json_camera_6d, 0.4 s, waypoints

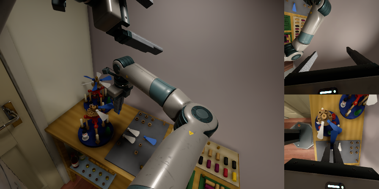R -124 74 766, -20 72 67, 58 -46 67, 12. L 25 -179 391, 63 4 78, -16 -97 18, 128. Base. Camera 1610, 12 -77 -63
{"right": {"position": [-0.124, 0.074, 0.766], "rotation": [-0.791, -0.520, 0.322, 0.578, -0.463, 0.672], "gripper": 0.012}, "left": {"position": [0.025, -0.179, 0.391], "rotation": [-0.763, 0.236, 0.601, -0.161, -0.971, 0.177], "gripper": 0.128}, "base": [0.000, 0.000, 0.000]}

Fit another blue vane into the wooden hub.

{"right": {"position": [-0.247, 0.010, 0.770], "rotation": [-0.753, -0.578, 0.315, 0.615, -0.448, 0.650], "gripper": 0.000}, "left": {"position": [0.024, -0.179, 0.392], "rotation": [-0.763, 0.236, 0.602, -0.161, -0.971, 0.178], "gripper": 0.128}, "base": [0.000, 0.000, 0.000]}
